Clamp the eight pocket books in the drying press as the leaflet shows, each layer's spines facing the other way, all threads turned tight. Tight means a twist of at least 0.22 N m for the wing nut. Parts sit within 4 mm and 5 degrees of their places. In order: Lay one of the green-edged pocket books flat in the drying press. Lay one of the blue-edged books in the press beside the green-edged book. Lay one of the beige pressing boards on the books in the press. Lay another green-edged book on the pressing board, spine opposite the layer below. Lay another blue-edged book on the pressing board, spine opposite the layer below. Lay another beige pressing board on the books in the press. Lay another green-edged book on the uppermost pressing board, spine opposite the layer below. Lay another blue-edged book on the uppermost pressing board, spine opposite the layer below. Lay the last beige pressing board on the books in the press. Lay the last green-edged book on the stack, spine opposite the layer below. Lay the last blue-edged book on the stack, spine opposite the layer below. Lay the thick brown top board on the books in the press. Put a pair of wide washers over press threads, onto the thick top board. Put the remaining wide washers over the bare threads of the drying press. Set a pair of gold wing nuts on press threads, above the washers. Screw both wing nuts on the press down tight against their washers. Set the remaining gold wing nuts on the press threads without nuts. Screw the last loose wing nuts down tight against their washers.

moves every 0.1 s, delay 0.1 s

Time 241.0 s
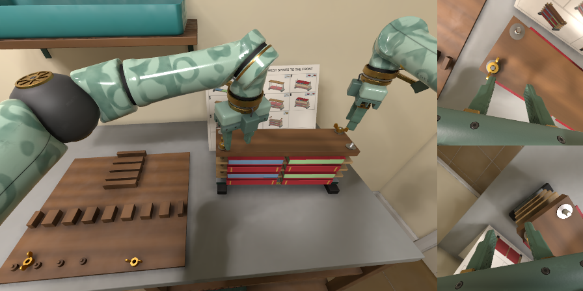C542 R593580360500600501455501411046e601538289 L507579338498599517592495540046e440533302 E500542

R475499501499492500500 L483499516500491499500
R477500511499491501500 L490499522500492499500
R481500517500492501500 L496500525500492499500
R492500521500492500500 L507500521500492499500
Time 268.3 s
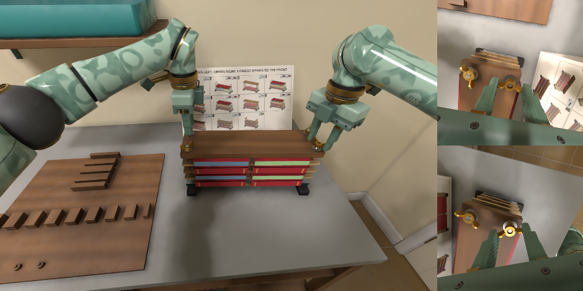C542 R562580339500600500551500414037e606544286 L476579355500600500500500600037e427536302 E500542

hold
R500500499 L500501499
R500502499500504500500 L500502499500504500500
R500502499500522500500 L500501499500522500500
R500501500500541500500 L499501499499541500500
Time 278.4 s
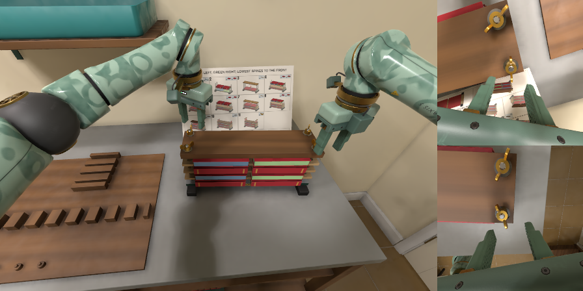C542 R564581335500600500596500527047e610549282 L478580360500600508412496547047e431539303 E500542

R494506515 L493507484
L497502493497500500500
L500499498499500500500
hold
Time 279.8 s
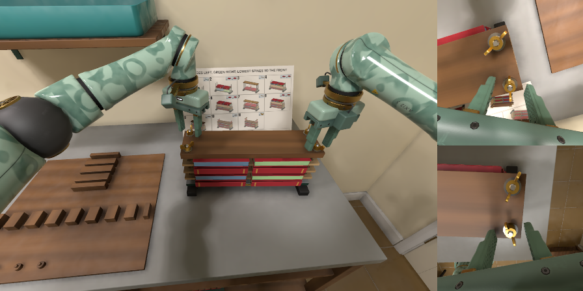C542 R562583340500600500596500527038e605550286 L476582355500600500412500547047e427541303 E500542

hold
R500499499500500500492
R500499499 L500499499500500500492
R500499499500500500492
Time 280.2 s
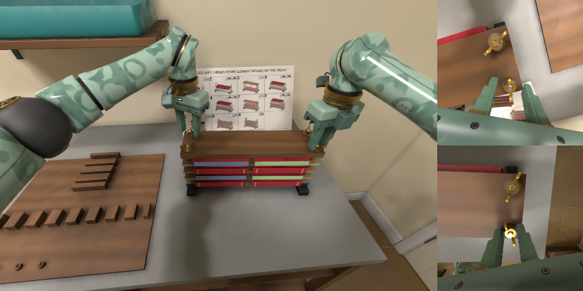C542 R562583340500600500596500527022e605550286 L476583355500600500412500547031e427541303 E500542

L500499499500500500492
R499500499500500500493
L500499500500500500492
hold
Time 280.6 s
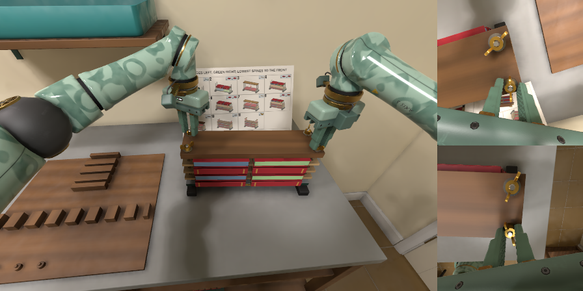C542 R562583340500600500596500527016e605550286 L476582355500600500412500547023e427541303 E500542

L500499500500500500493
hold
hold
R499500499500511500500 L500499500501512500500
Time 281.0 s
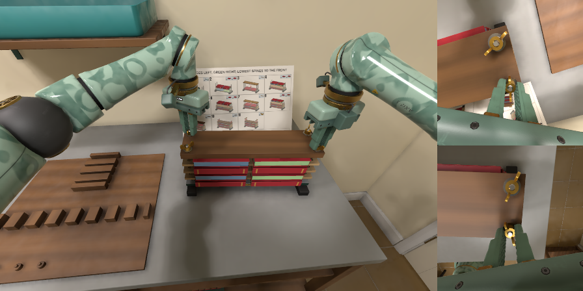C542 R562583340500600500596500527015e605550286 L476582355500600500412500547015e427541303 E500542

R500500499500532500500 L500499500500532499500
R500500498500546500500 L500499499500546499500
R500500499500551500500 L499499499500551500500
R500500499500552500500 L499499499500552500500
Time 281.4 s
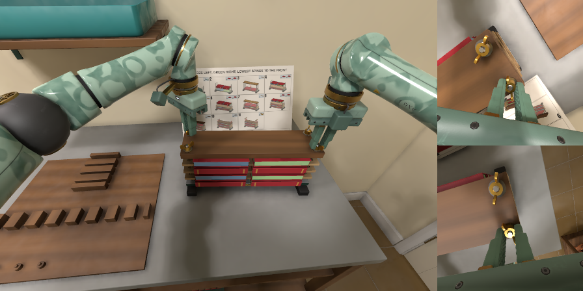C542 R562583340500600500599500487015e606547286 L476582355500600500437500578016e427539303 E500542

R500500499500552499500 L499499500500552500500
R500500499499552499500 L499499500500552500500
R500500499499552500500 L499499500500552499500
R500500499500553500500 L499499500500553499500
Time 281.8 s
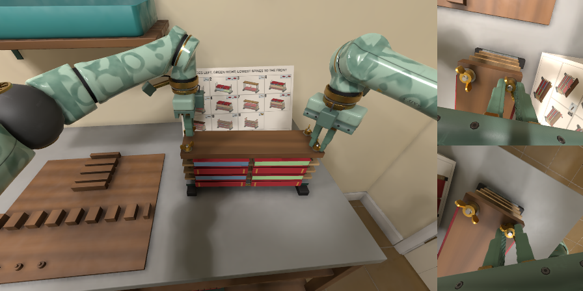C542 R562583340500600501563500422015e607541285 L476582355500600500508500600016e427536303 E500542

R500500499500553500500 L499499500501554499500
R501500499499545500500 L499499500501545499500
R501500499499532500500 L499499500500532500500
R501500499499523500500 L499499500500523500500
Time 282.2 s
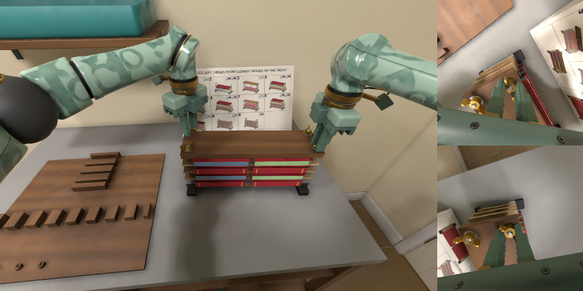C542 R562583340500600501491501400016e608536284 L476583355500600500575500566016e426532302 E500542

R501500499499519500500 L499499500500520500500
R500500499500519500500 L499499500500519500500
R501499499500519500500 L499499500500519499500
R501499499499517499500 L499499500500517499500e498502500
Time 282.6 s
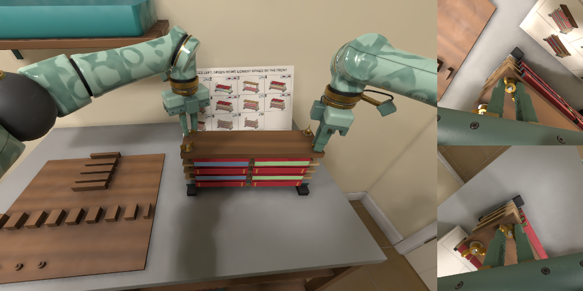C542 R562583340500600501468500405016e608534284 L476583355500600500588500547016e426532302 E500542

R501499499499514499500 L499499500500514500500
R501500499500512500500 L499499500500512500500
R501500499500511500500 L499499500500511500500
R501500499500510500500 L499499500500511500500
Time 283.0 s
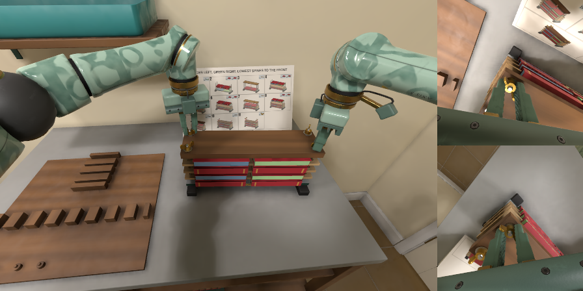C542 R562583340500600501449500414016e608533284 L476582355500600500596500528016e426532302 E500542

R501500499500510500500 L499499500500511500500
R501500499499511500500 L499499500500511500500
R501500498499511500500 L499499500500511500500
R501500499500511500500 L499499500500511500500
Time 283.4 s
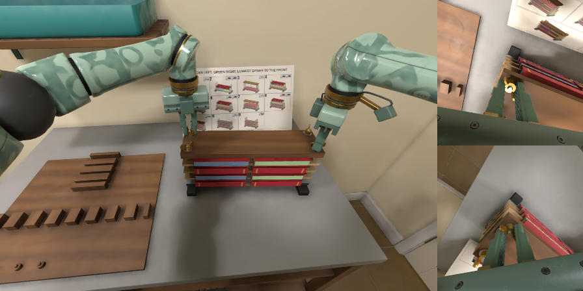C542 R562583340500600500440500420016e608532284 L476582355500600500599500517016e426531302 E500542

R501500499500511500500 L499499500500511500500
R501500499500511500500 L499499500500511500500
R501500498499510500500 L499499500500511500500
R501500498499511500500 L499499500500511500500
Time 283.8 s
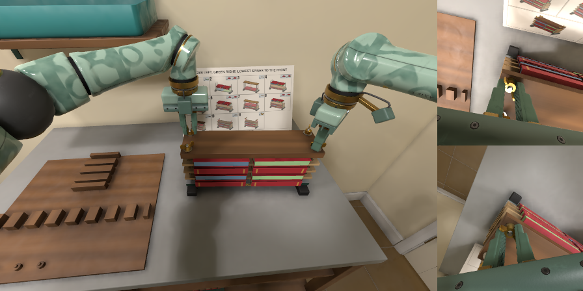C542 R562583340500600501431500428016e608531284 L476582355500600500600500505016e426531302 E500542

R501500499500511499500 L499499500500511500500
R501500499500511499500 L499499500500511500500
R501500498499511500500 L499499500500512499500
R501500498499511500500 L499499500500512499500
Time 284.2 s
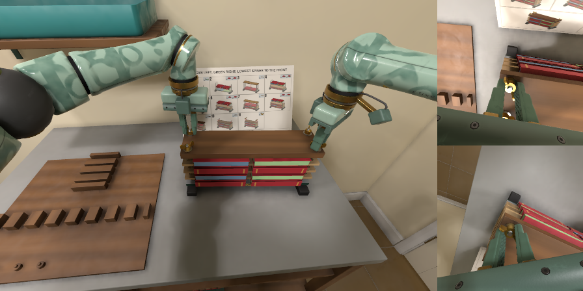C542 R562583340500600501422500437016e608530284 L476582355500600500600500492016e426530302 E500542

R501500498500511500500 L499499500500511500500
R501500498500510500500 L499499500500510500500
R501500498499509500500 L499499500500509500500
R501500498499508500500 L499499500500509500500
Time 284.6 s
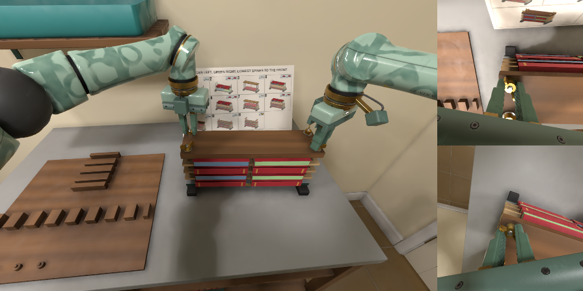C542 R562583340500600501415500448016e608530284 L476582355500600500598500479017e426530302 E500542

R501500498500508500500 L499499500500509500500
R501500498500508499500 L499499500500509500500
R501500498499508500500 L499499500500508500500
R501500498499507500500 L499499500500507500500
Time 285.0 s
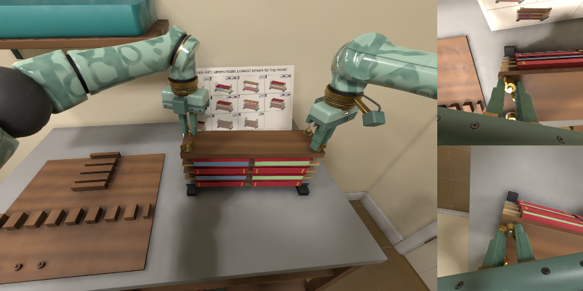C542 R562583340500600501411500454016e608529284 L476582355500600500596500472017e426530302 E500542

hold
hold
R501500498500514499500 L499499500500514500500
R501500498499524499500 L499499500500524500500
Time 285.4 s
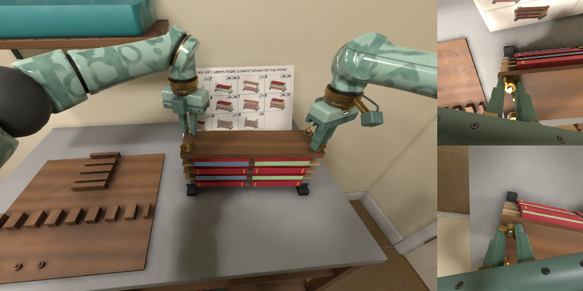C542 R562583340500600501409500459016e608528283 L476582355500600500594500467017e426530302 E500542

R501500498499528500500 L499499500500529500500
R501500498499528500500 L499499500500529500500
R500499499500500500500 L500499499500500500492
L500499498500490500492
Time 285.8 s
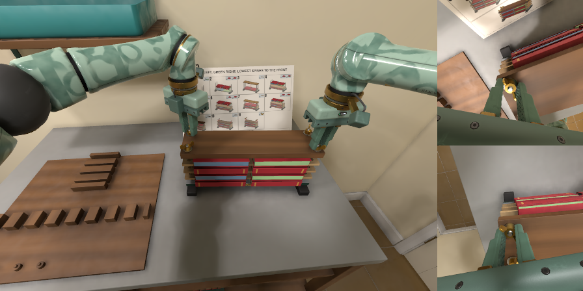C542 R562583339499600500400500491016e608527283 L476582355500600500580500440023e426529302 E500542

hold
L500499499500503500492
hold
hold
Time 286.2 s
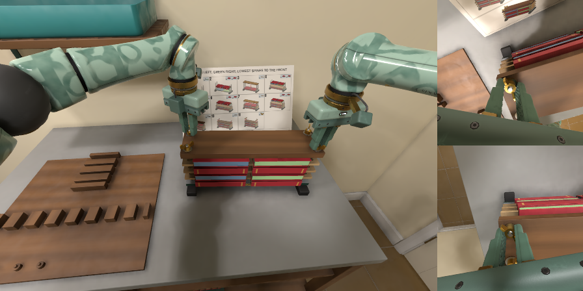C542 R562583339499600500402500481015e608527283 L476582355501600500586499449019e426529302 E500542

R500499500500507500500 L500499499500503500500
R500499500500517500500
R500499500500524500500
R500499500501528500500
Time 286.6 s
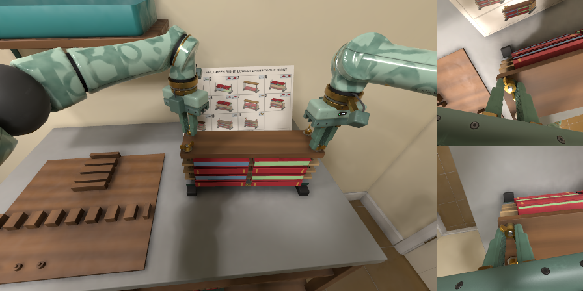C542 R562583340500600500400500491016e607527283 L476582355501600500586499449019e426529302 E500542

R500499500501525500500
R500499499500495500492 L500499499500500500500
R500499499499488500492
hold
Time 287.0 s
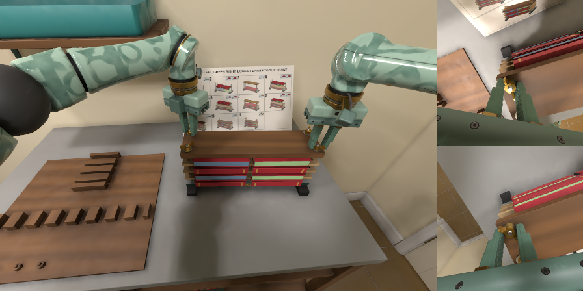C542 R562583340500600501400500505019e607526283 L476582355501600500587499450018e426529302 E500542

R500499499500503500492
hold
R500499499500504500500 L500499499500503500500
R500499500500509500500 L500499499500507500500
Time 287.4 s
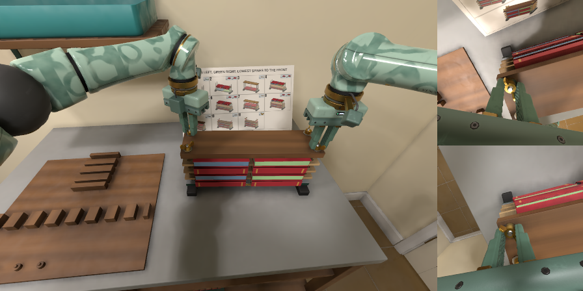C542 R562583340500600500400500501017e607526283 L476582355501600500587499451018e426529302 E500542

R500499500500514500500 L500499499500511500500
R500499499500515500500 L500499499500513500500
R500499499500514500492 L500499499500512500500
R500500499500511500500
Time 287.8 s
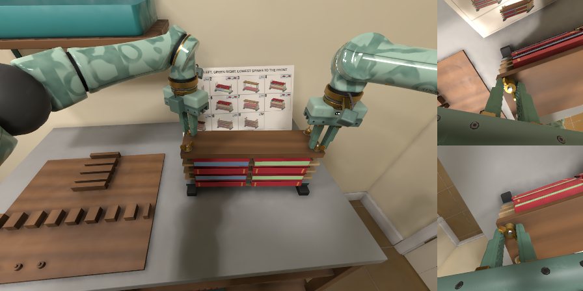C542 R562583340500600500401500511020e607525283 L476582355500600500583499445020e426529302 E500542

R500500500500508500492
hold
hold
hold
hold
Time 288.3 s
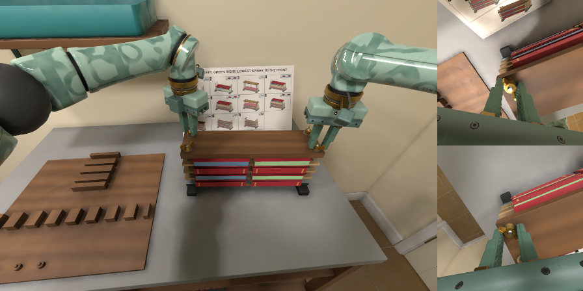C542 R562583340500600500401500515022e607525283 L476582355500600500582499442021e426529302 E500542

hold
R500499499500506500524 L500499499500506500525
hold
hold
hold
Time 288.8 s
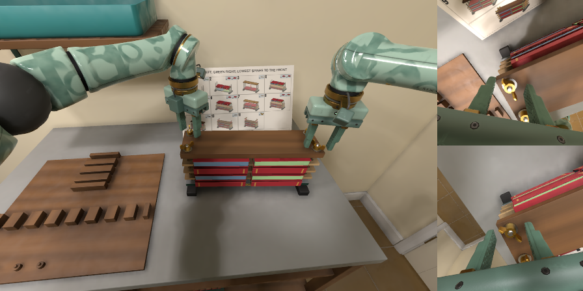C542 R562583340500600500402500518046e607525283 L476582355500600500579500439046e426529302 E500542

hold
R500498500 L500498500
R500495500 L500495499
R499489498 L500489498
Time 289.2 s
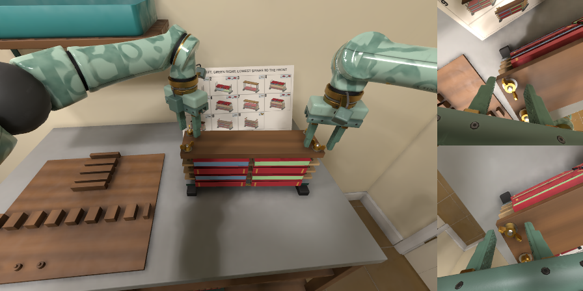C542 R562582340500600500402500520046e607525283 L476582355500600500579500438046e427528302 E500542

R499483496 L499483497
R500478487 L500482488
R501476475 L500482476
R502477463 L500484463
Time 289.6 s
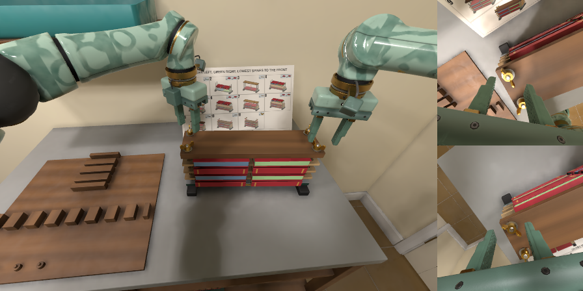C542 R562575336500600500402500520046e608521281 L476575352500600500579500438046e425525301 E500542

R501477455 L500486455
R501481459 L500490458
R501488471 L500494471
R500494485 L500497485
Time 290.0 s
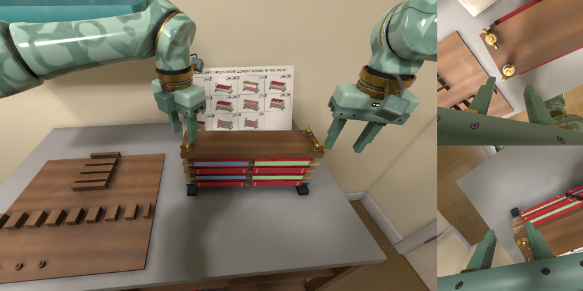C542 R562566320499600501402499520046e615516272 L476570335500600501579500438046e414521298 E500542

R500498495 L500499494
hold
hold
hold
hold
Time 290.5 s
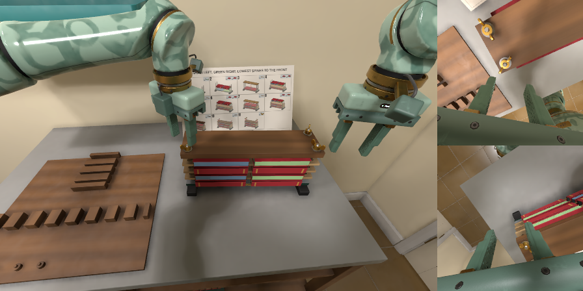C542 R562565317499600500402499520046e616515270 L476570333500600500579500438046e412520297 E500542

hold
L501499499
R500499499
hold
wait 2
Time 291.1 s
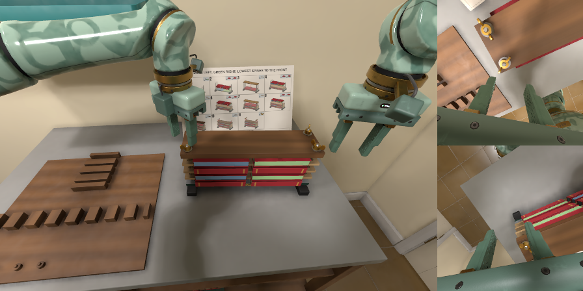C542 R562565317499600500402499520046e616515270 L476570333500600500579500438046e413520297 E500542

hold
hold
L500500499
hold
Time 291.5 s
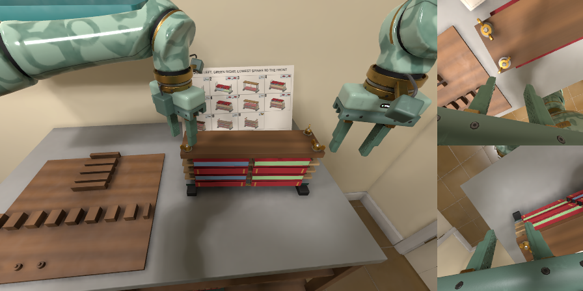C542 R562565317499600500402499520046e616515270 L476570333500600500579500438046e413520297 E500542

hold
hold
hold
hold
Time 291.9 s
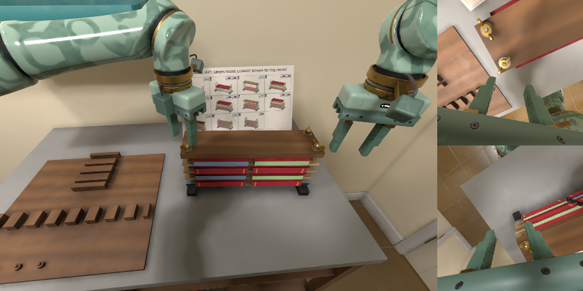C542 R562565317499600500402499520046e616515270 L476570333500600500579500438046e413520297 E500542

done
